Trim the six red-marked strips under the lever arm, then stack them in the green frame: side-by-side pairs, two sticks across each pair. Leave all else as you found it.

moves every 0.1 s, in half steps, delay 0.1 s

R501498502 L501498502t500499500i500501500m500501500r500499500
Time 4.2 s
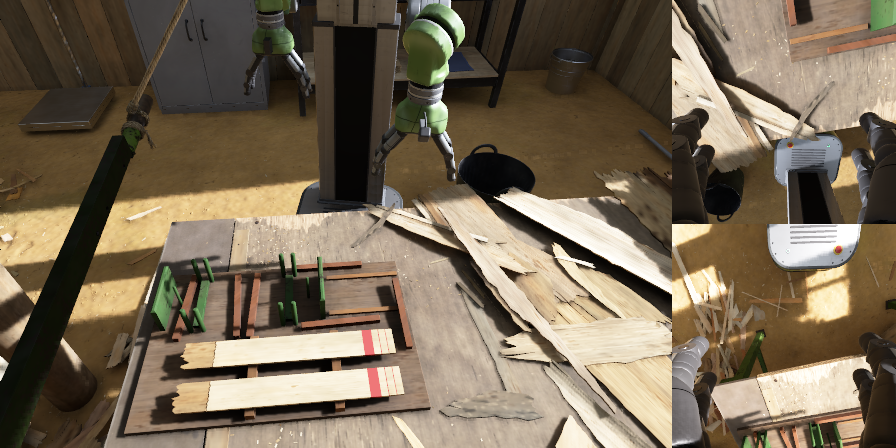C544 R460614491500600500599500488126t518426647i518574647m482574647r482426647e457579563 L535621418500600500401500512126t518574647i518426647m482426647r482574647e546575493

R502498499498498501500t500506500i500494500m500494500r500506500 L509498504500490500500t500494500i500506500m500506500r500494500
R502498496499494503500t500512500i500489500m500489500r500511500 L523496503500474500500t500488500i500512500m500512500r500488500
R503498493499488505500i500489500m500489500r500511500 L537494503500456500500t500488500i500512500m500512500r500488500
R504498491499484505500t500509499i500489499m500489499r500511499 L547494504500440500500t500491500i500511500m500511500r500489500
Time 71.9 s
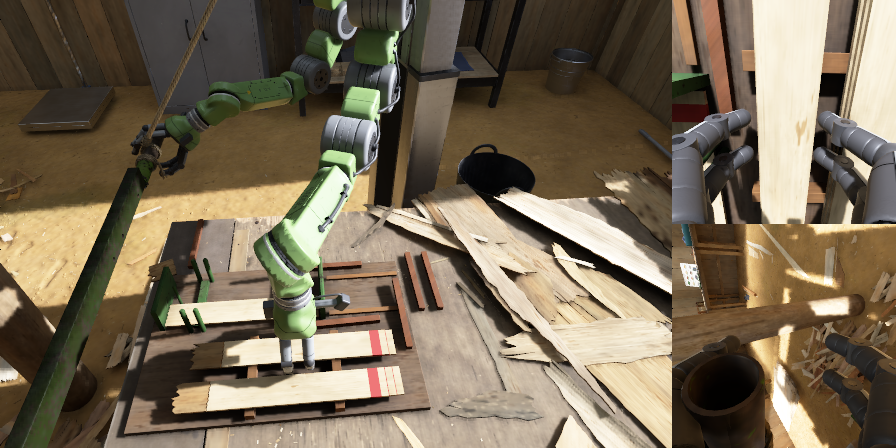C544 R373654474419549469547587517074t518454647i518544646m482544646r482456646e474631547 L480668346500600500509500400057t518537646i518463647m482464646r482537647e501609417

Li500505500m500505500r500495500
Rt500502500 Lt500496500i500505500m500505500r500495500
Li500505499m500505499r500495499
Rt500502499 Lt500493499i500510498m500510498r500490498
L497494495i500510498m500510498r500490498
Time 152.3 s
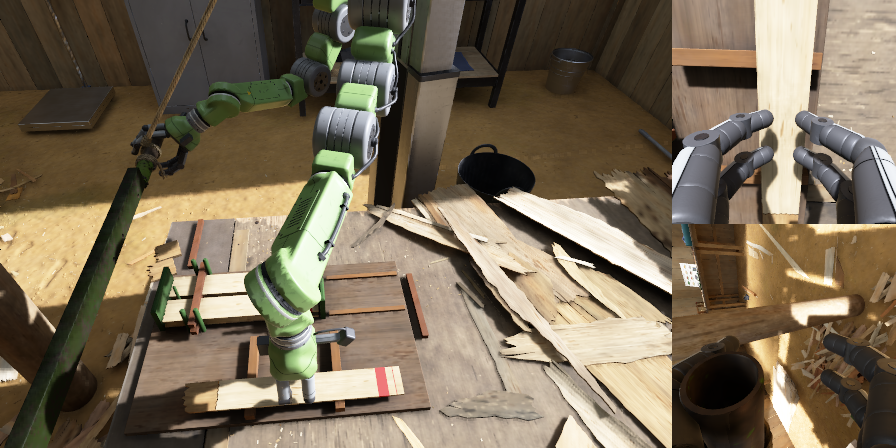C544 R373654474419550469547587517073t518454647i518542646m482542646r482455646e474633547 L481662327500600500509500400018t518517647i518483647m482483646r482517646e499595398

hold
hold
L498514492t500506500i500494500m500494500r500506500
L498522492500500500500t500511500i500489500m500489500r500512500
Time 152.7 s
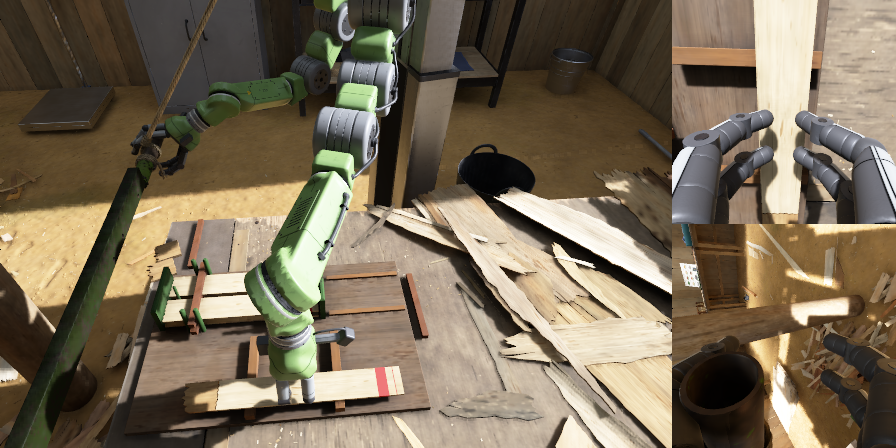C544 R373654474419550469547587517073t518454647i518542646m482542646r482455646e474631547 L481662327500600500510500400018t518517647i518483647m482483646r482517646e499595398

L498526492t500516500i500484500m500484500r500516500
L497528495t500515500i500484500m500484500r500516500
L496526493i500489500
L496524493
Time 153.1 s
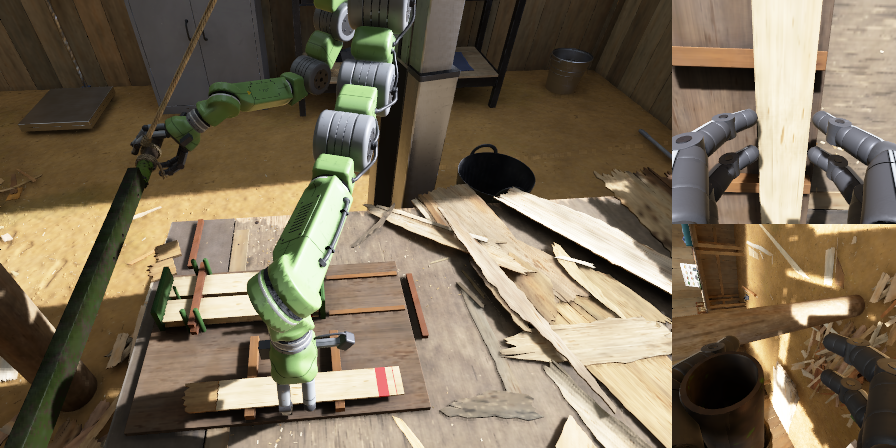C544 R373654474419550469547587517073t518454647i518542646m482542646r482455646e474631547 L481666327500600500510500400051t518534647i518467647m482467646r482533647e499596398

L498520492
L498516492
L497512490
hold
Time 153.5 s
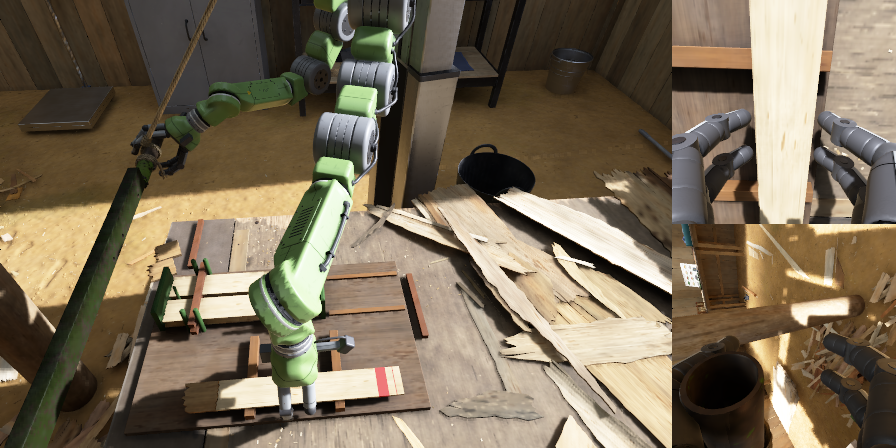C544 R373654474419550469547587517073t518454647i518542646m482542646r482455646e474631547 L481668327500600500510500400057t518537647i518463647m482463646r482537646e499597398

hold
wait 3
L499506494
hold
hold
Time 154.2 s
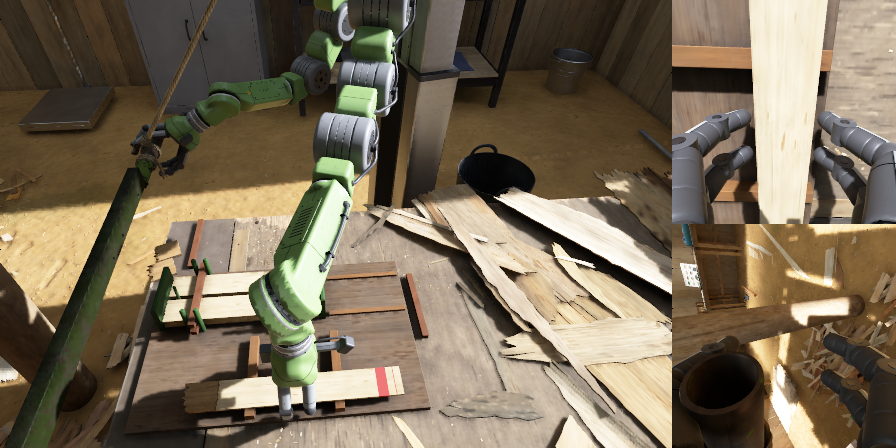C544 R373654474419550469547587517073t518454647i518542646m482542646r482455646e474631547 L481668327500600500510500400057t518537647i518463647m482463646r482537646e499597398

hold
Lt500495500i500505500m500505500r500495500
hold
Lt500495500i500505500r500495500
Lt500496500i500505500m500505500r500495500
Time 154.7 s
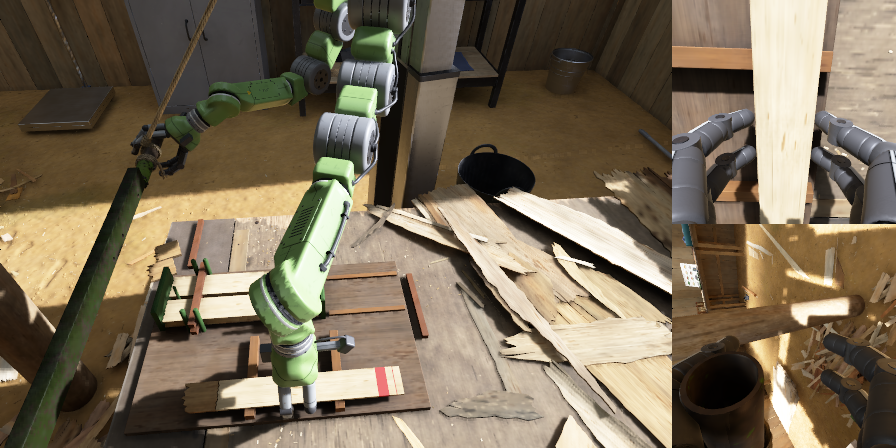C544 R373654474419550469547587517073t518454647i518542646m482542646r482455646e474631547 L481668327500600500510500400050t518533647i518467647m482467646r482533646e499598399

Lt500497499i500505499m500505499r500496499
Lt500493498i500510498m500509498r500491498
L494498501500502500500i500511497m500510498r500490498
L485482518i500510498
L475468541500504500500
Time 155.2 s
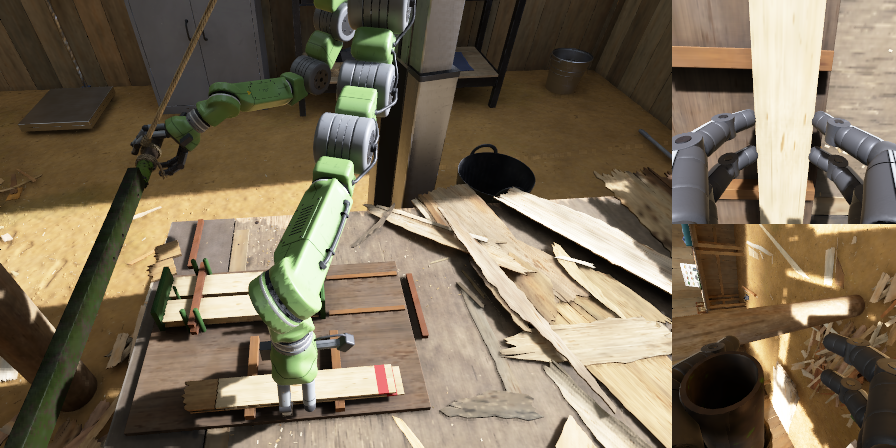C544 R373654474419550469547587517073t518454647i518542646m482542646r482455646e474631547 L481667329500600500509500400045t518531646i518469646m482469646r482531646e499598399

L464458561502506499500
L456454578502510499500
L454454586502512499500
L451462590502512499500
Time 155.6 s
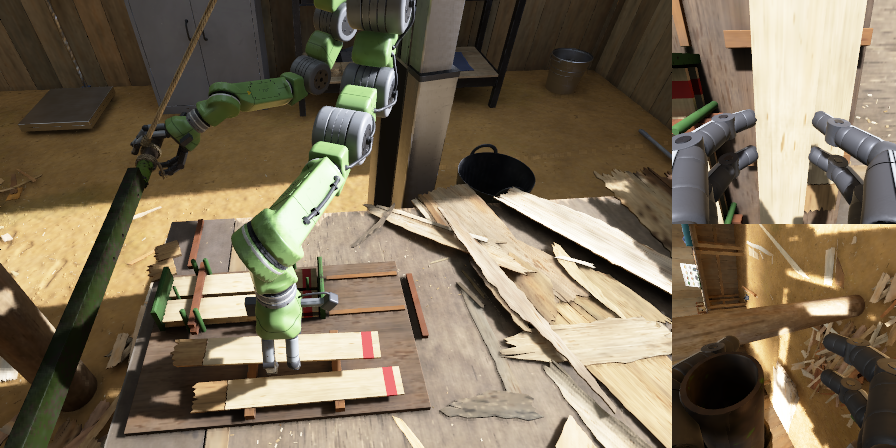C544 R373654474419550469547587517073t518454647i518542646m482542646r482455646e474631547 L474657343500600499504499400045t518531646i518469646m482469646r482531646e498601411

L448470592504512500500
L447480595504512500500
Re514506515 L447490598503512501500e508498584
L447500598502514499500
